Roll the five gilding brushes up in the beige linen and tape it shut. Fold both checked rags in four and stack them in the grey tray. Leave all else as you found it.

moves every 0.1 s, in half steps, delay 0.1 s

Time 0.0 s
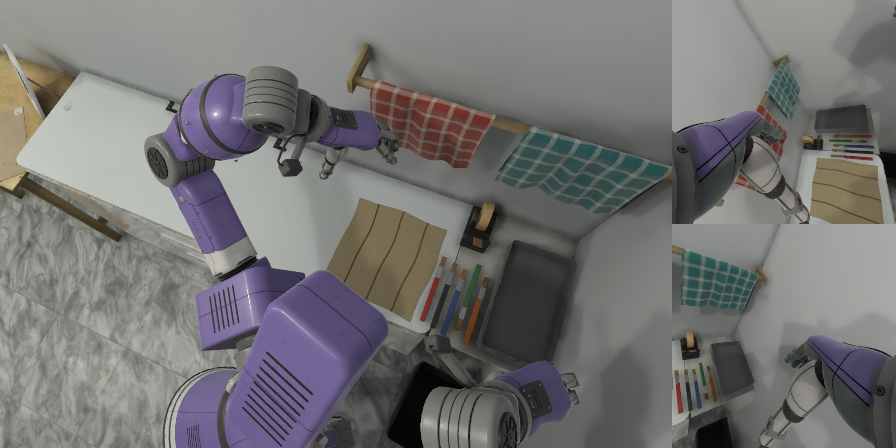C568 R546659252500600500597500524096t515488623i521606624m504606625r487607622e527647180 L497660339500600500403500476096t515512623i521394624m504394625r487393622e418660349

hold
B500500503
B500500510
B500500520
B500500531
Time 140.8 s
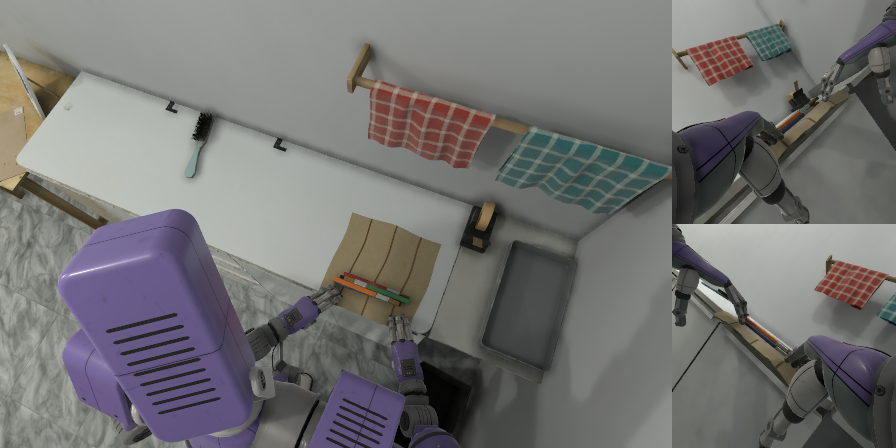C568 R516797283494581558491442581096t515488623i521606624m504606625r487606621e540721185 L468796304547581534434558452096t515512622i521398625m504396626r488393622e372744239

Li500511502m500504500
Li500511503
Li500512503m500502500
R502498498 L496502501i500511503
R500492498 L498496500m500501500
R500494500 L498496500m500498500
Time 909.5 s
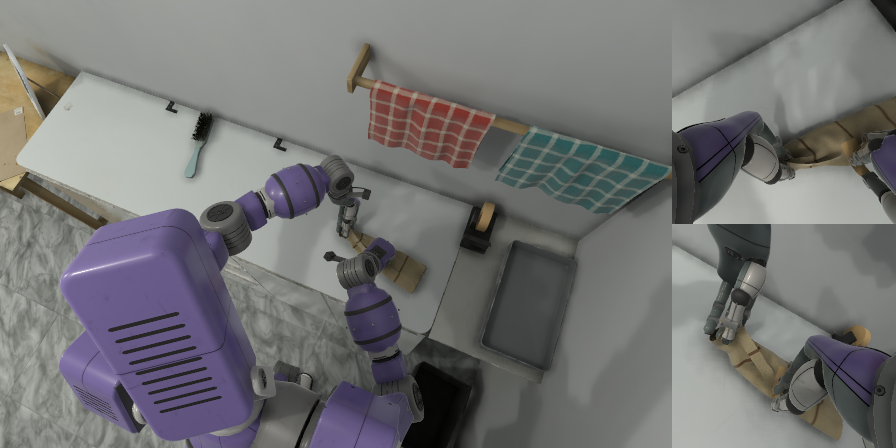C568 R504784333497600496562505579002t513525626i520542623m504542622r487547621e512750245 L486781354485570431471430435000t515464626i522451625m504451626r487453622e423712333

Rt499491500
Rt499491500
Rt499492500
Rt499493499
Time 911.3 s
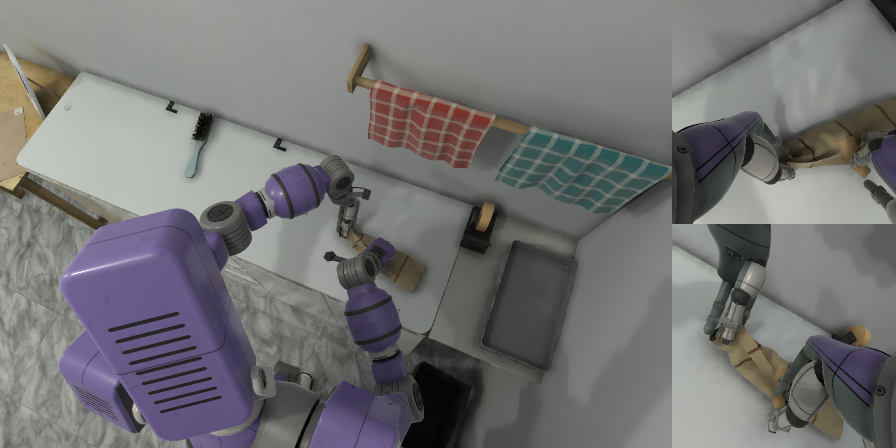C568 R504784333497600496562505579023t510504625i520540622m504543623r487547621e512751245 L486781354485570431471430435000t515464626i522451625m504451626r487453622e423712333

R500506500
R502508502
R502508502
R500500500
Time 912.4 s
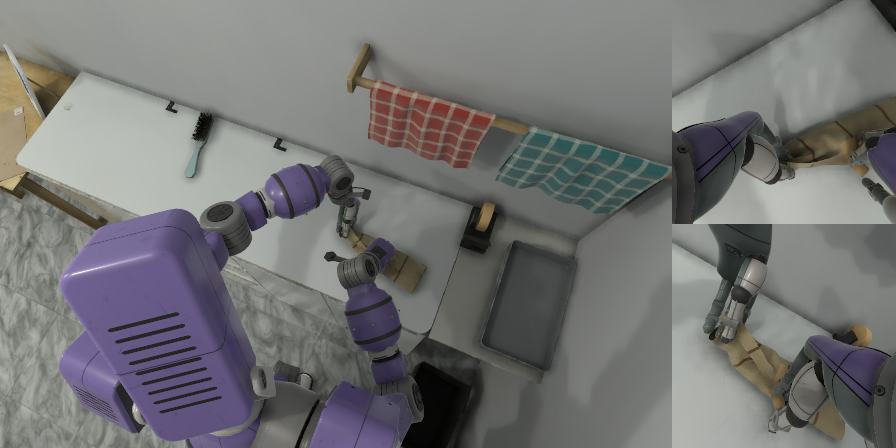C568 R504785334497600496562505579022t510504625i520540622m504542623r487547621e512751245 L486781354485570431471430435000t515464626i522451625m504451626r487453622e423712333

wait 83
R500500500497500496500
R500500500495502495500
R498502502492504491500
R498502502490506490500e502492526
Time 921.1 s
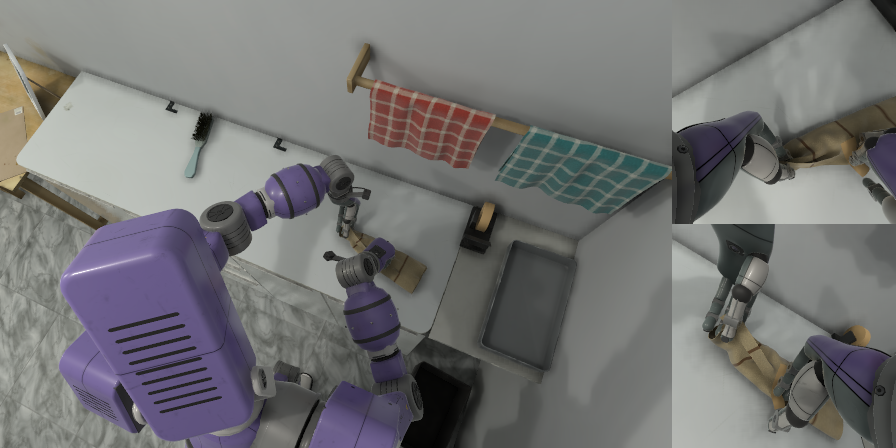C568 R504785333499600494562505578022t510504625i520540622m504542623r487547621e512750246 L486781354485570431471430435000t515464626i522451625m504451626r487453622e423712333

R498502502490506488500
R500500502490506488500e503490528
R500500500490506488500
R500500502490504490500
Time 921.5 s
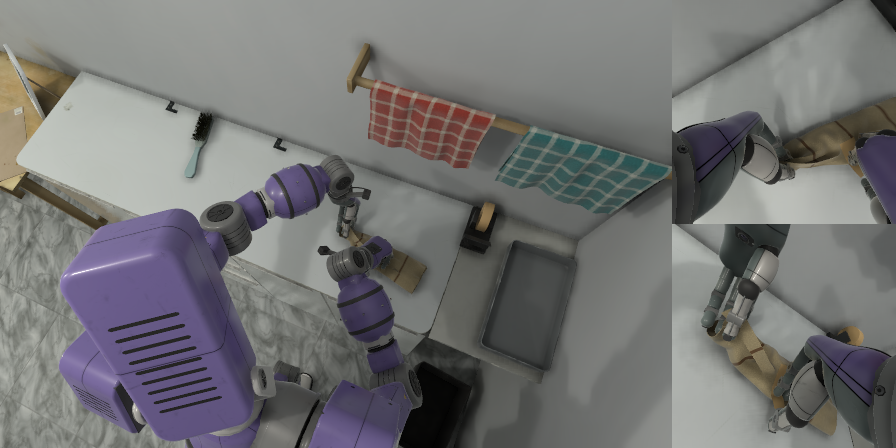C568 R504785334509599486567505574022t510504625i520540622m504543623r487547621e512748253 L486781354485570431471430435000t515464626i522451625m504451626r487453622e423712333

R498500502490504492500
R500500500493504493500
hold
R500500500500500498500
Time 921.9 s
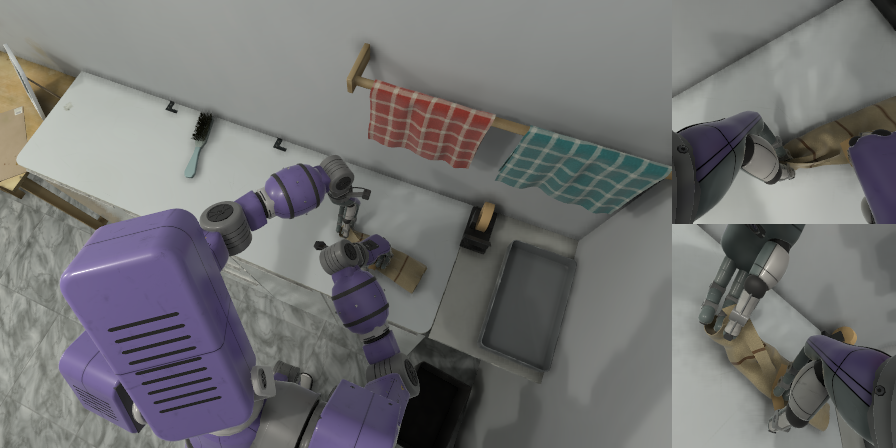C568 R504785333514597480569505572022t510504625i520540622m504543623r487547621e510748256 L486781354485570431471430435000t515464626i522451625m504451626r487453622e423712333

hold
hold
hold
hold
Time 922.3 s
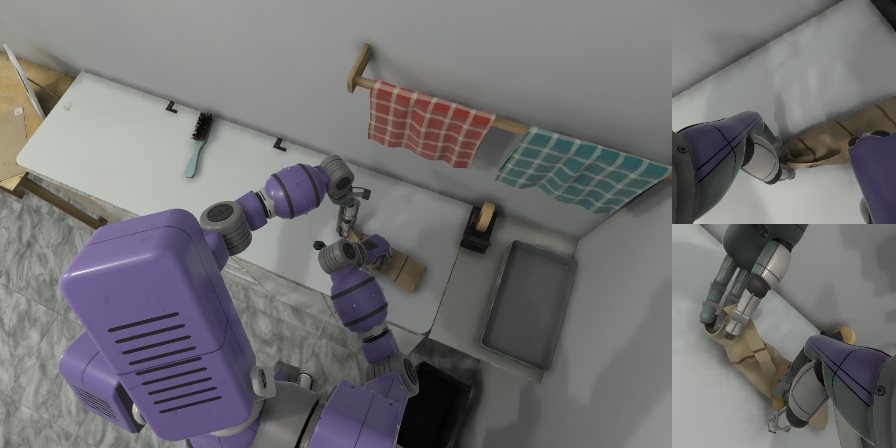C568 R504785333514597480569505572022t510504625i520540622m504543623r487547621e510748256 L486781354485570431471430435000t515464626i522451625m504451626r487453622e423712333

R500504500
R500506500
R500506500
R500500500
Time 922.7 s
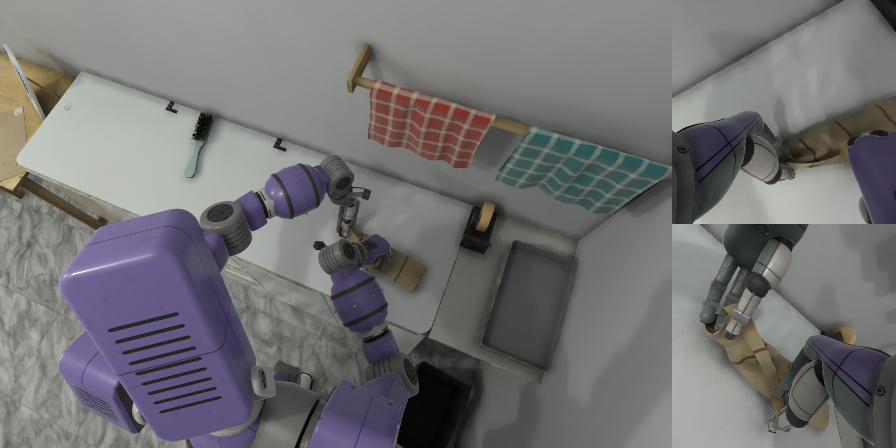C568 R504785334514597480569505572021t510504625i520539621m504542623r487547621e510748256 L486781354485570431471430435000t515464626i522451625m504451626r487453622e423712333

hold
hold
hold
hold
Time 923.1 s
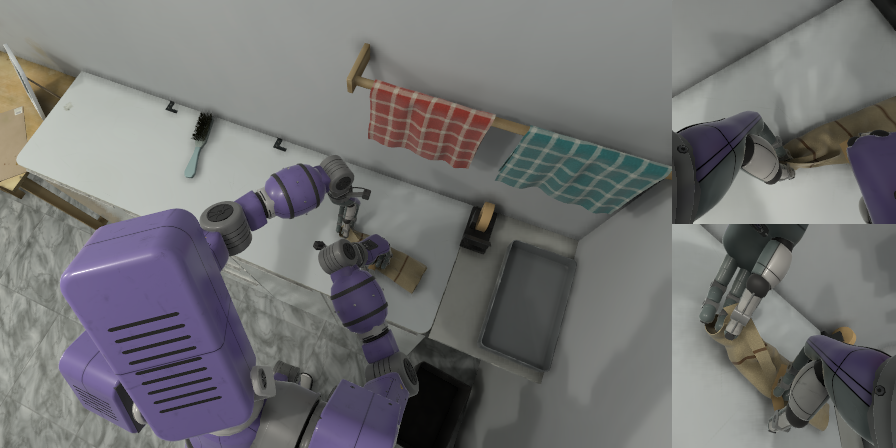C568 R504785334514597480569505572022t510504625i520539621m504542623r487547621e510748256 L486781354485570431471430435000t515464626i522451625m504451626r487453622e423712333

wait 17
R502502500
hold
R500504500
hold
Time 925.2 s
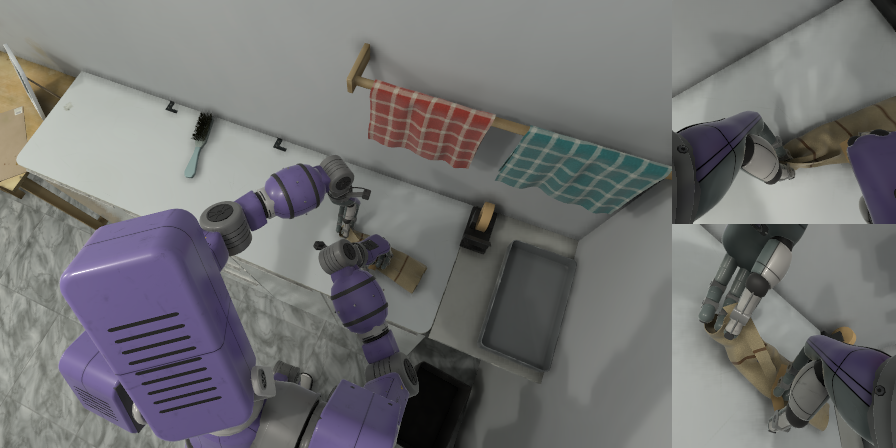C568 R504785334514597480569505572022t510504625i520539621m504542623r487547621e510748256 L486781354485570431471430435000t515464626i522451625m504451626r487453622e423712333

hold
hold
hold
hold
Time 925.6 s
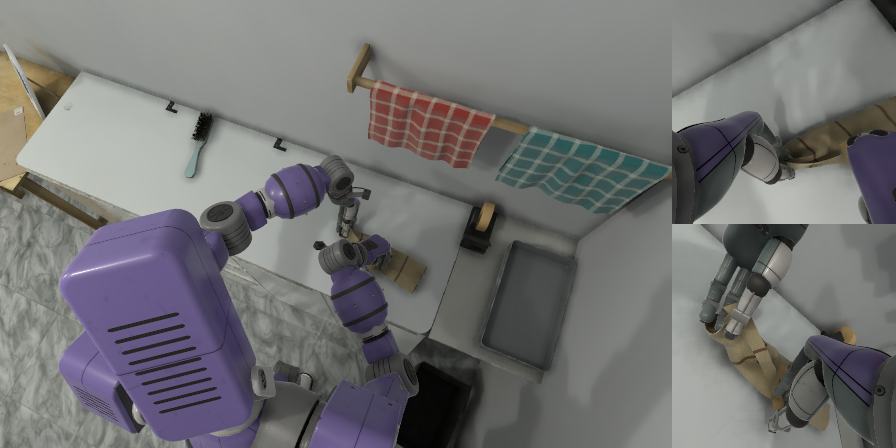C568 R504785334514597480569505572021t510504625i520539621m504542623r487547621e510748256 L486781354485570431471430435000t515464626i522451625m504451626r487453622e423712333

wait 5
R500500500
R500496500
R500492498
R500486498
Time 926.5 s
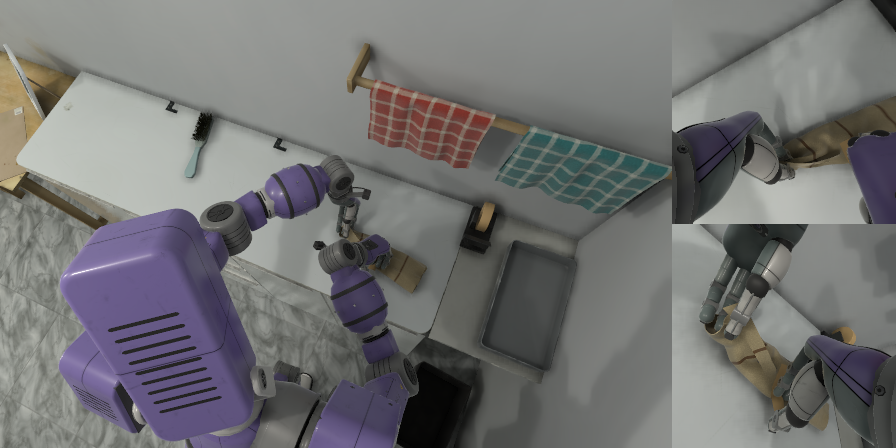C568 R504785333514597480569505572022t510504625i520540621m504543623r487547621e510748256 L486781354485570431471430435000t515464626i522451625m504451626r487453622e423712333

R502480498503498504500
R503478493510496508500
R502482489515494514500
R504482485517494513500
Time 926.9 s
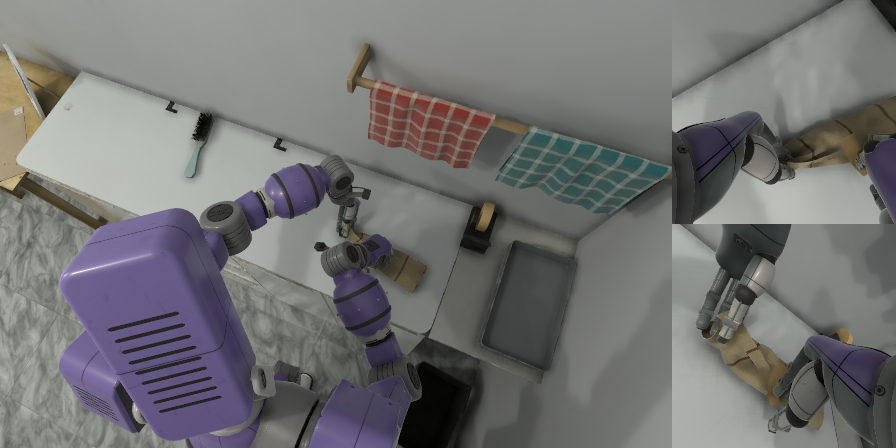C568 R505780332509599486567504574022t510504625i520540622m504543623r487547621e512748252 L486781354485570431471430435000t515464626i522451625m504451626r487453622e423712333

R503482483516494511500
R505482483514496512500
R505484483512496512500
R504484485510496510500
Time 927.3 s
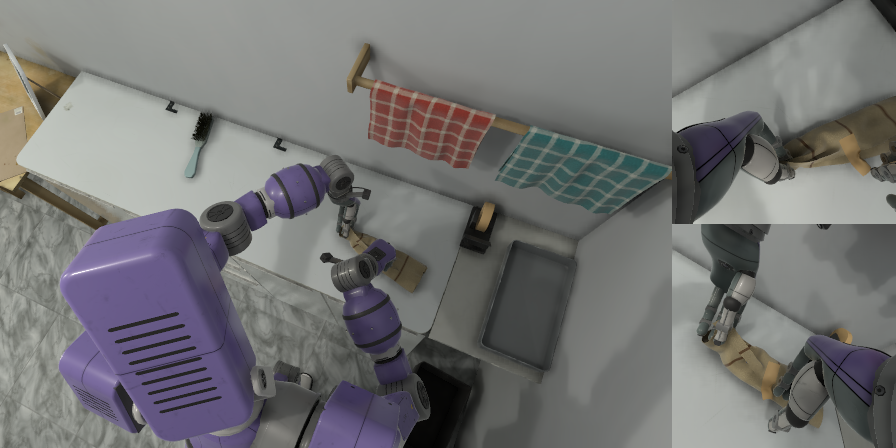C568 R505776329500600498564502577022t510504625i520540622m504543623r487547621e516750244 L486781354485570431471430435000t515464626i522451625m504451626r487453622e423712333

R504484485510496508500
R504486487509496507500
R502490489505498505500
R501496496503500504500
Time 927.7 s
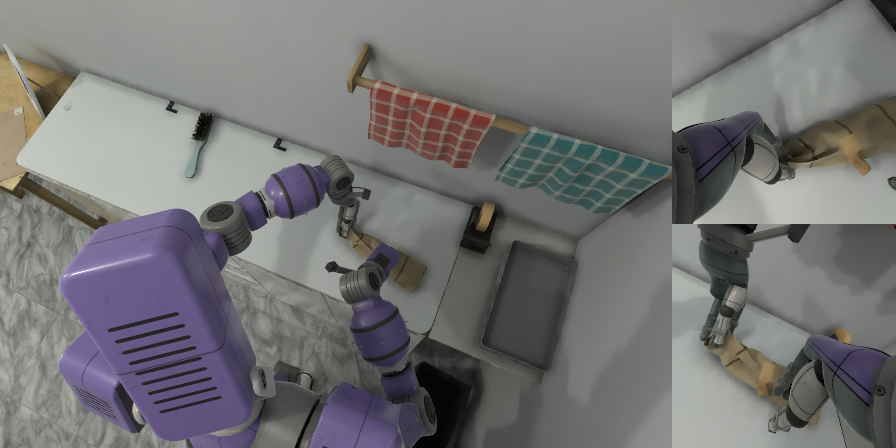C568 R506773327495600504562500579022t510504625i520540622m504543623r487547621e518750239 L486781354485570431471430435000t515464626i522451625m504451626r487453622e423712333

R500500500
hold
hold
R499500504499498496500t505525500i501510504m500507502r500504501
R500500510499496494500
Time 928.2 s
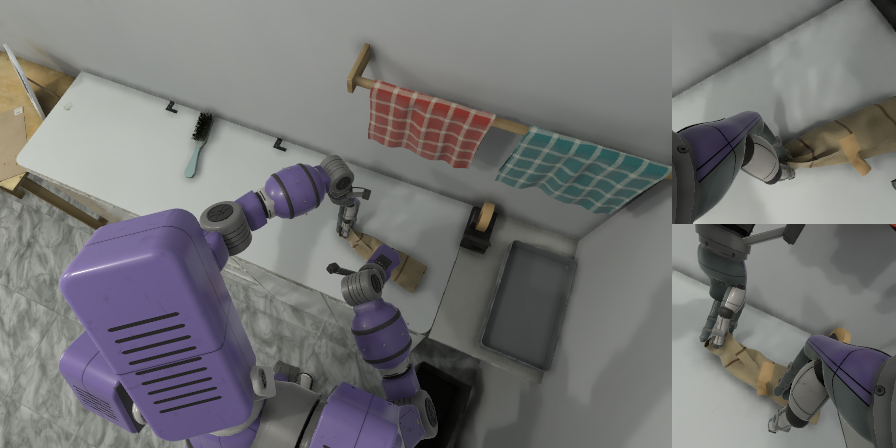C568 R506773327495600504561500579019t511509625i520542623m504544624r487548621e519750238 L486781354485570431471430435000t515464626i522451625m504451626r487453622e423712333

R499500518499494492500t504522500
R500500522498492488500t502513499
R498502523500490486500t501510499i500501500
R496502523500490486500t500508500
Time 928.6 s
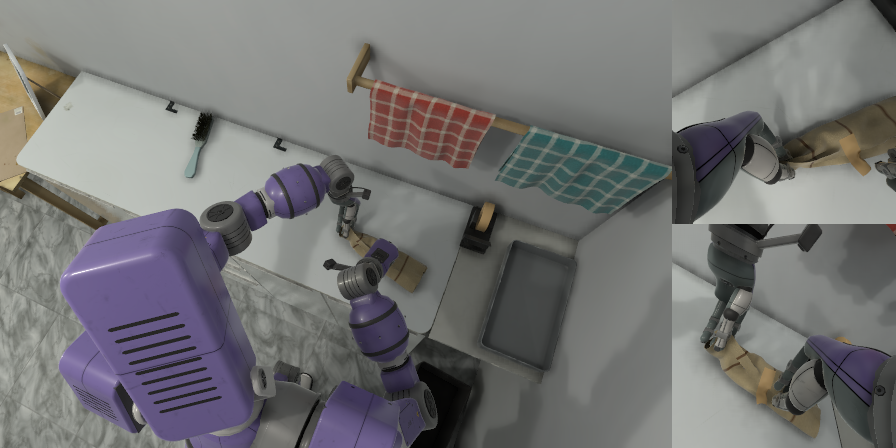C568 R506773331502600503557496582003t515532625i521550625m504550625r487551622e519749242 L486781354485570431471430435000t515464626i522451625m504451626r487453622e423712333

R498504523498492490500t500506500
R498508521499496494500t500506500
R497514517
R498518513t501506498i500501500m500499499e503498506
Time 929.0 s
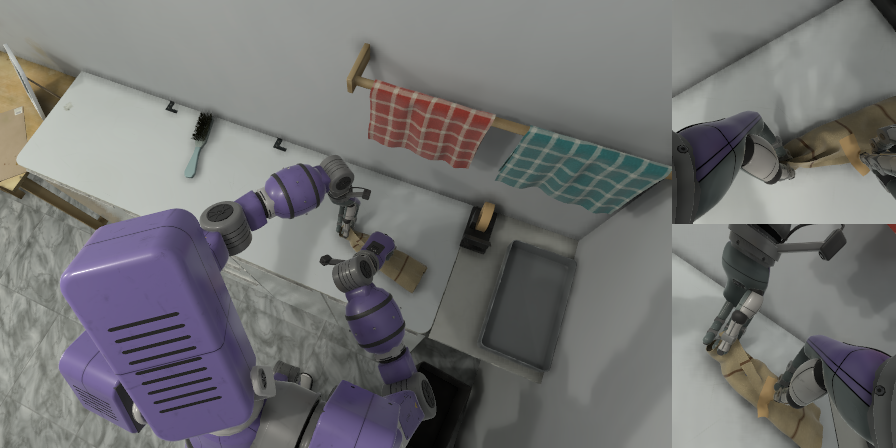C568 R505775335509600503553493585000t514538625i521548625m504550625r487551622e518748246 L486781354485570431471430435000t515464626i522451625m504451626r487453622e423712333

R499516508t501505498m500500499
R499512504
Rt501506498i500500499
R500502500
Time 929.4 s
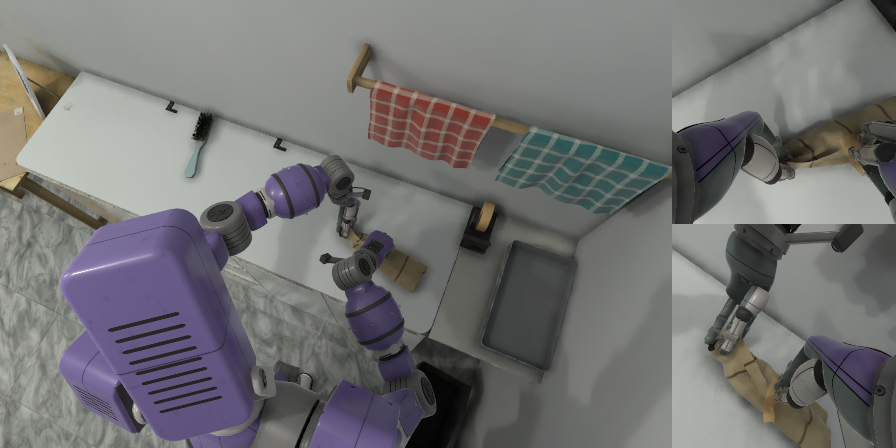C568 R505778337509600503553493585000t514538624i521548625m504550624r487551622e518748247 L486781354485570431471430435000t515464626i522451625m504451626r487453622e423712333

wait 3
R500502500t501505499
R500504500
R500506500i500501500m500499500
R500506500t501505498
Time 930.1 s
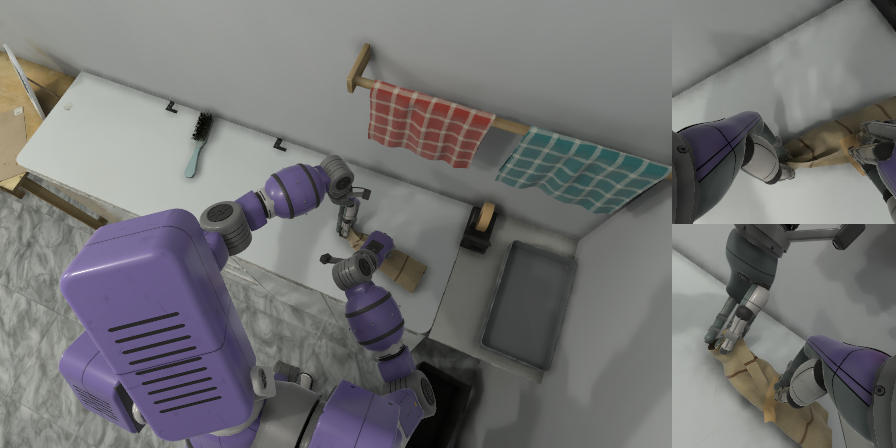C568 R505778337509600503553493585000t514538625i521548625m504550624r487551622e518748247 L486781354485570431471430435000t515464626i522451625m504451626r487453622e423712333

R500506500
R500506500i501501500
R500506500
R500508500
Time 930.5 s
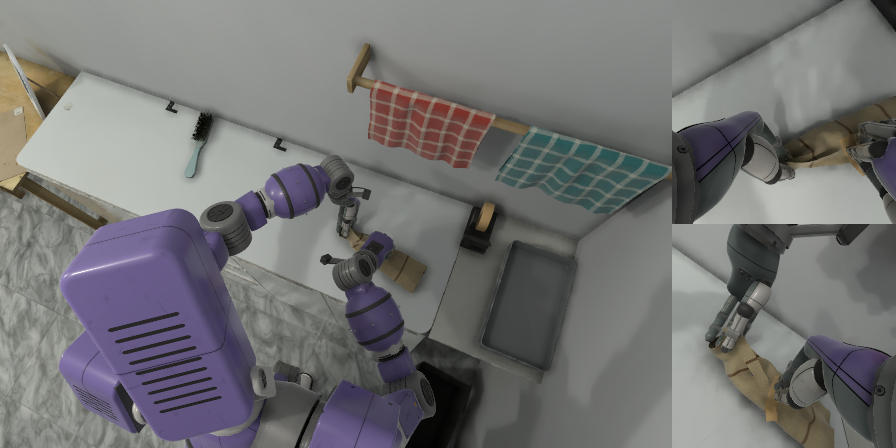C568 R505780337508600503553493585000t514538624i521548625m504549624r487551622e518748246 L486781354485570431471430435000t515464626i522451625m504451626r487453622e423712333

R500508500
R498506500
R498506500t500504499
R500506500t501506498i500497499m500498500r500496500
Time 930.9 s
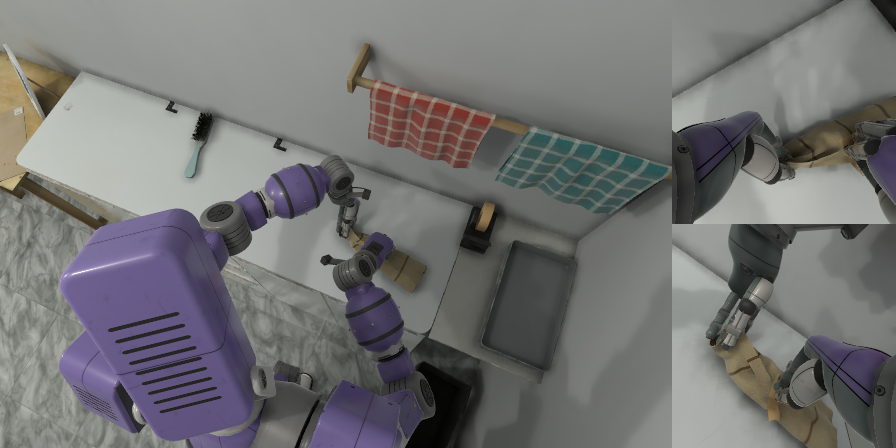C568 R505781337509600503553493585000t514539624i521548625m504549624r487551622e518748246 L486781354485570431471430435000t515464626i522451625m504451626r487453622e423712333

hold
R500498500t501507498i499497499
R500498500
hold
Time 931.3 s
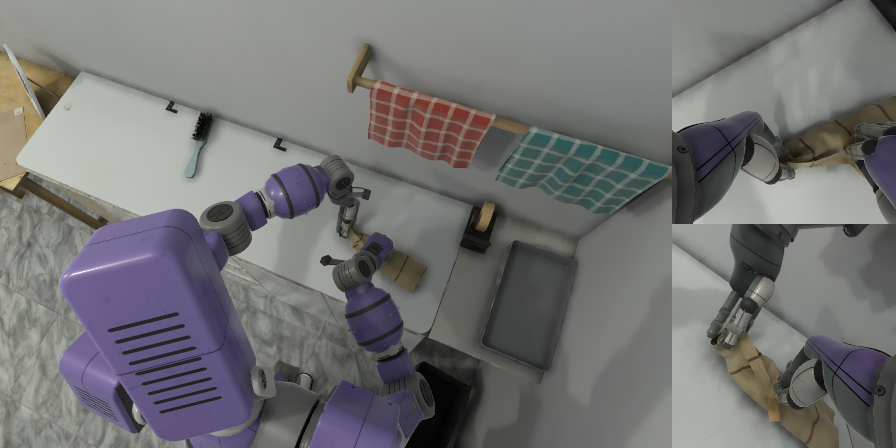C568 R505782337509600503553493585000t514538624i522547625m504548625r487547622e517749246 L486781354485570431471430435000t515464626i522451625m504451626r487453622e423712333

Ri499496498
hold
hold
hold
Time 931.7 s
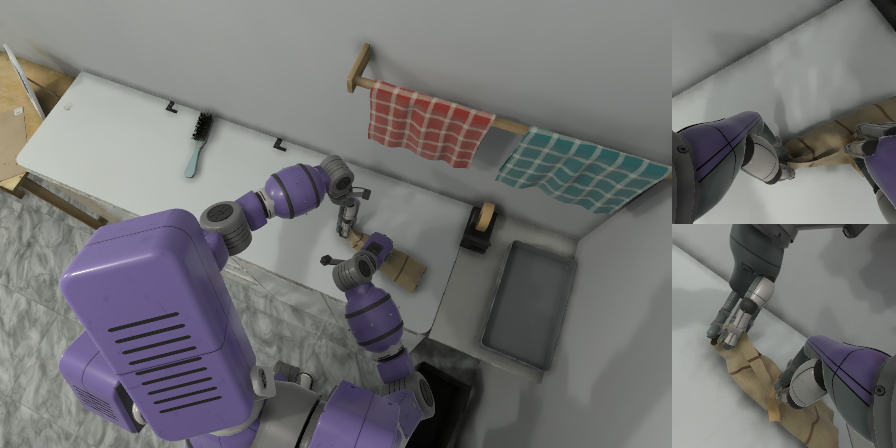C568 R505781337508600503553493585000t514539624i521548625m504548625r487547622e517749246 L486781354485570431471430435000t515464626i522451625m504451626r487453622e423712333

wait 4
R500502500
hold
hold
R502502502
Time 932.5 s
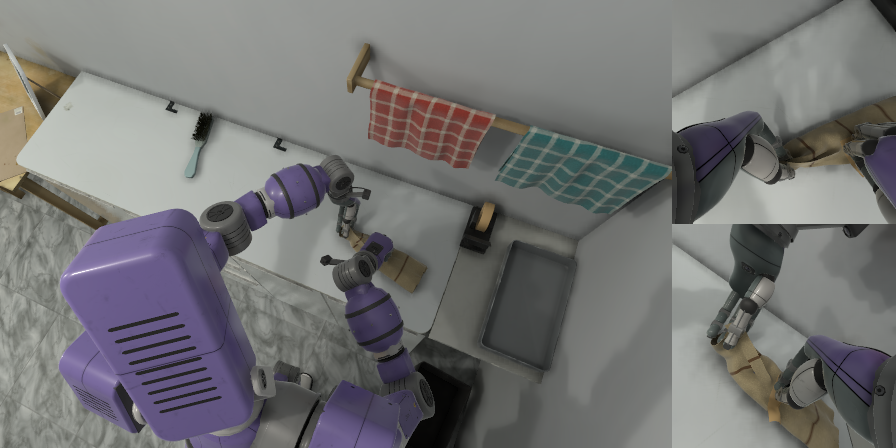C568 R505782337508600503553493585000t514539624i521548625m504548625r487547622e517749246 L486781354485570431471430435000t515464626i522451625m504451626r487453622e423712333

R503502504
R505500503
R505500503
R505502505
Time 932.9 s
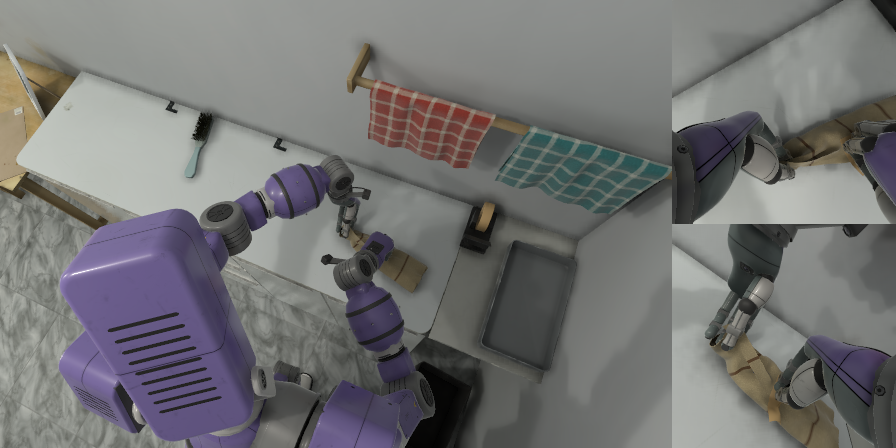C568 R506781338508600503553493585000t514539624i521548625m504548625r487547622e518748246 L486781354485570431471430435000t515464626i522451625m504451626r487453622e423712333

R503500506
R503500504
R503500504
R505500505
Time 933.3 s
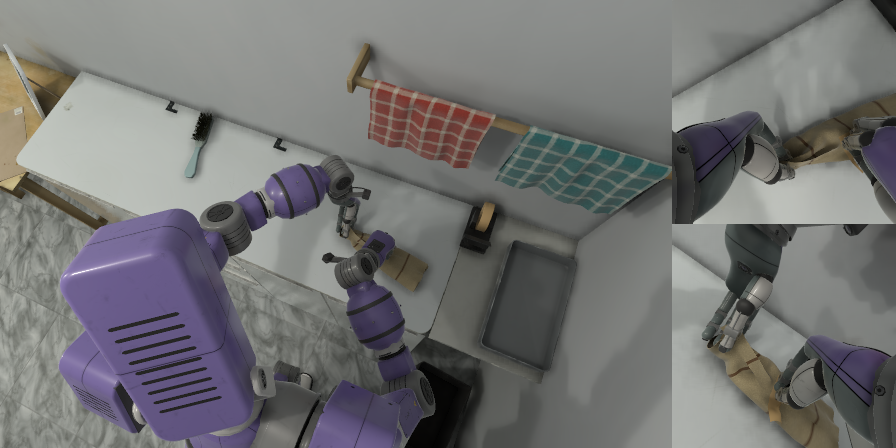C568 R506781338508600503553493585000t514539624i521548624m504548625r487547622e518748247 L486781354485570431471430435000t515464626i522451625m504451626r487453622e423712333

R505500505
R503500506
R503500506
hold
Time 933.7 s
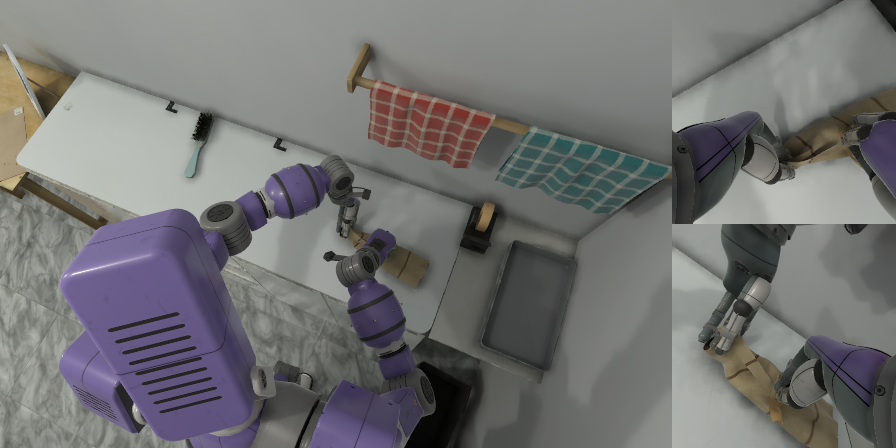C568 R507781340508600503553493585000t514539624i521548624m504548625r487547622e518748248 L486781354485570431471430435000t515464626i522451625m504451626r487453622e423712333

hold
hold
hold
hold
R503502504
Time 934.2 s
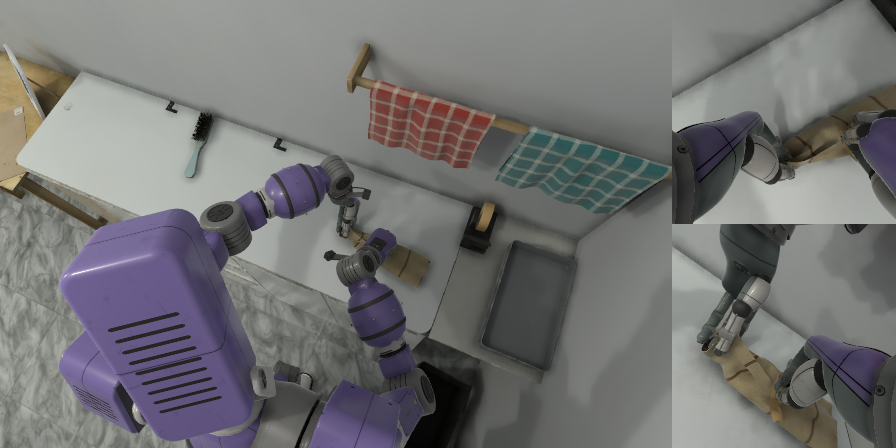C568 R507781340508600503553493585000t514539624i521548625m504548625r487547622e518748248 L486781354485570431471430435000t515464626i522451625m504451626r487453622e423712333

R503502506
R503502506
R503502506
R503500506
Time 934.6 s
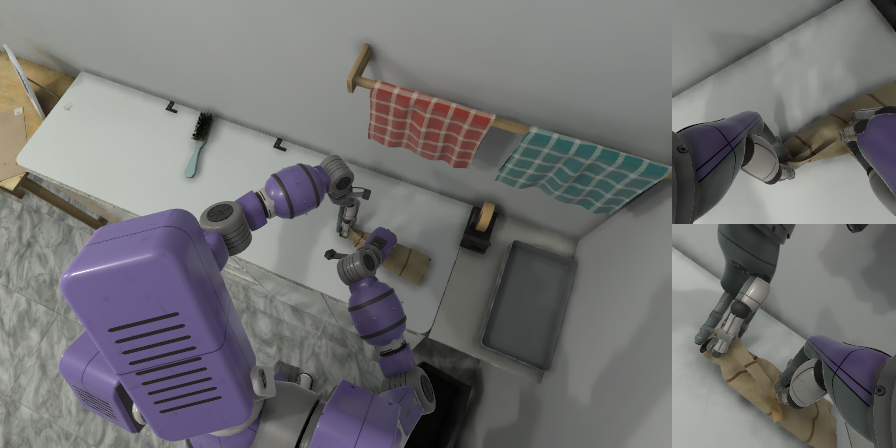C568 R508782341509600503553493585000t514539624i520548624m504548625r487547622e518748249 L486781354485570431471430435000t515464626i522451625m504451626r487453622e423712333

R503500506
R503500506
R503500506
R505500505
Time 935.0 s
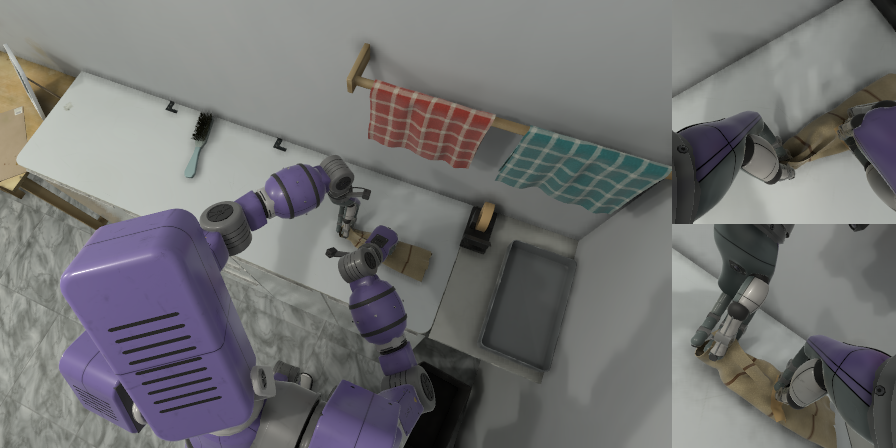C568 R508782342508600503553493585000t514539624i521548624m504548625r487547622e518747250 L486781354485570431471430435000t515464626i522451625m504451626r487453622e423712333

R505502505
R503502506
hold
R502500502
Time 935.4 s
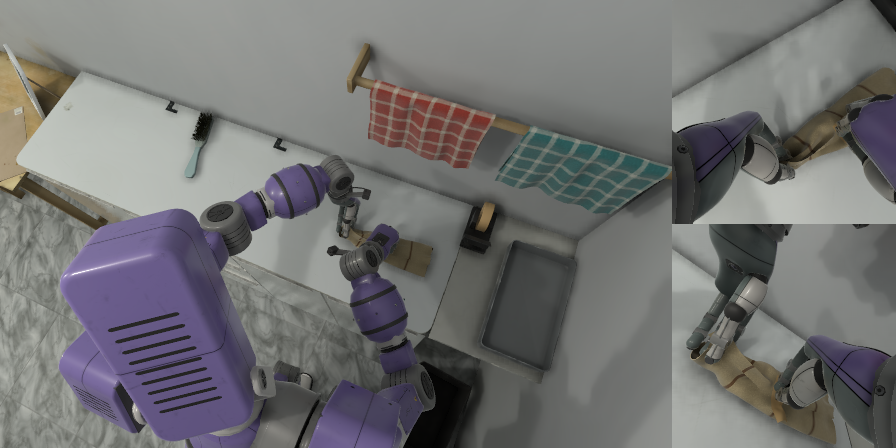C568 R509782343508600503553493585000t514539624i521548624m504548625r487547622e518747251 L486781354485570431471430435000t515464626i522451625m504452626r487453622e423712333

hold
hold
hold
R500496500
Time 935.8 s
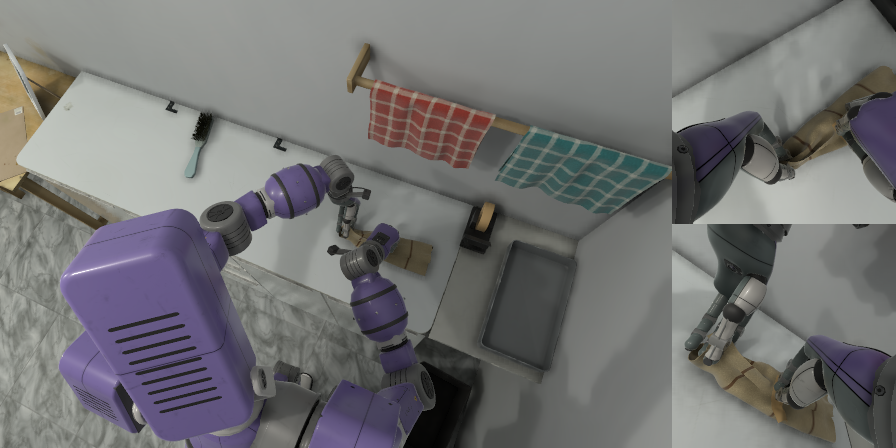C568 R509782343508600503553493585000t514539624i521548624m504548625r487547622e518747251 L486781354485570431471430435000t515464626i522451625m504452626r487453622e423712333

R500490498
R500484498502498500500
R499482496502496500500
R502484489506492501500
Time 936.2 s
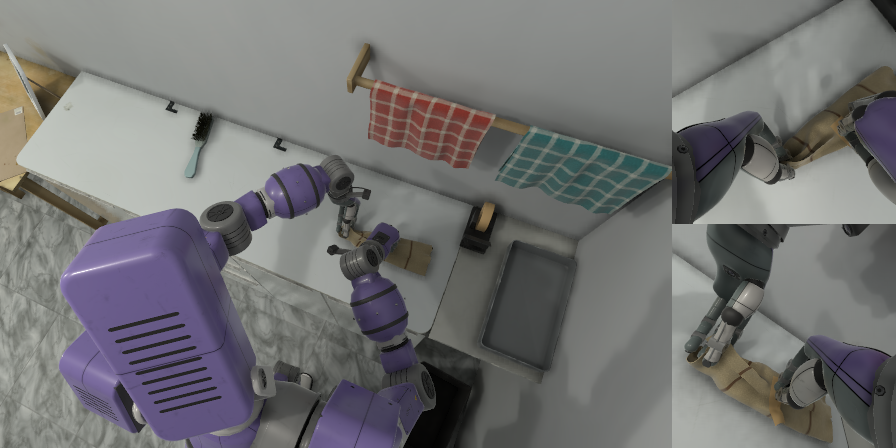C568 R509780343509600503552493585000t514539624i521548625m504548625r487547622e519747250 L486781354485570431471430435000t515464626i522451625m504452626r487453622e423712333

R503486481508490501500
R504492477508490501500t502505499i500499500m500501500r500504500
R504494477506492501500
R504494477506492499500i500499500
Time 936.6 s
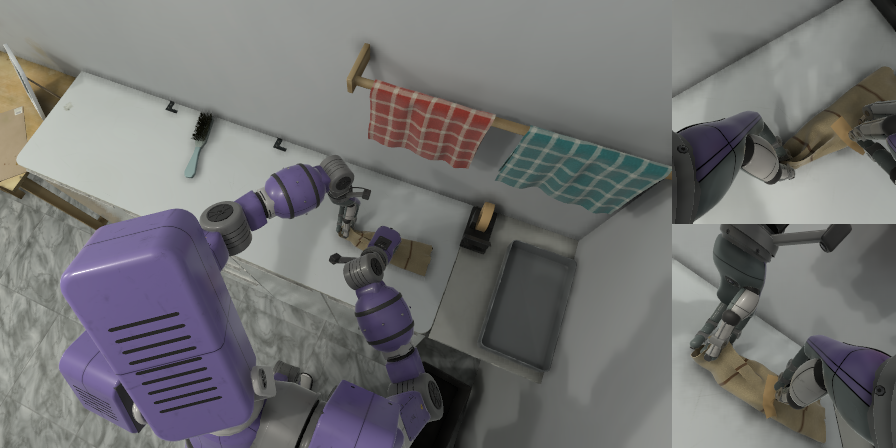C568 R510776339508599510546488588000t514540624i521549625m504549625r487549622e523747243 L486781354485570431471430435000t515464626i522451625m504452626r487453622e423712333

R504494477506492499500i500498499
R506494477504494499500
R506496479504494501500
R503498483504496501500
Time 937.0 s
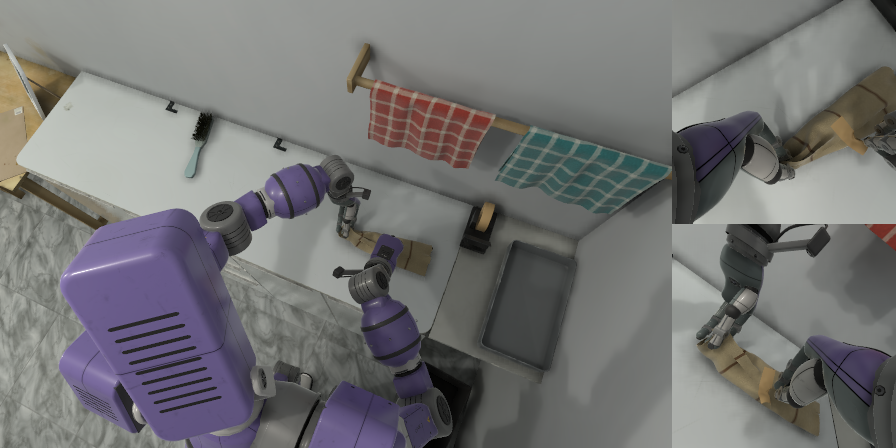C568 R511775335508599514542484590000t514540624i521550625m504549625r487551622e526747238 L486781354485570431471430435000t515464626i522451625m504452626r487453622e423712333

R502498487t501504499
R501498494502498500500
R500500498
hold
